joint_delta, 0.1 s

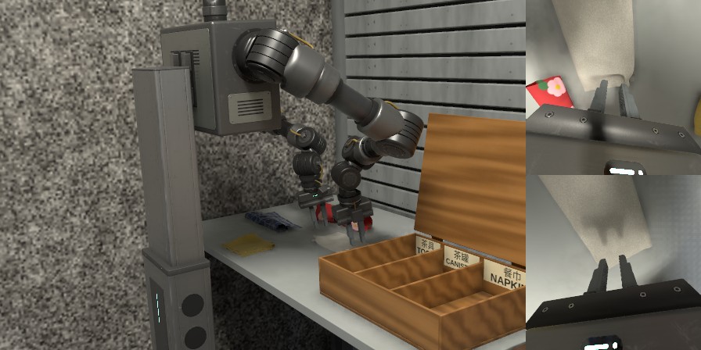R joints 57 15 -101 93 -64 -43 87, 425 -86 56, 20 4 -98, 94 -28 18, 22. L joints 55 21 -96 93 -63 -42 40, 436 123 56, 18 -5 -98, -90 39 -18, 22. Torso joints 930. Base. Camera -636 -1492 639, 46 86 -21, 87 -48 -6

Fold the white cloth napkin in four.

R508476511432482566529500 L520470489434490569409500 B500500500
